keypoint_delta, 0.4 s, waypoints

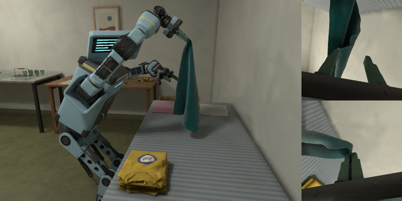R 192 16 1224, 72 62 -31, 57 -79 -24, 3. L 149 284 1431, 49 23 -84, 86 -1 50, 56. Base. Camera 1388, 0 29 96, 100 1 0

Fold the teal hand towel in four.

R518507503496498488490505489 L491499469526499534541498512 B500500500
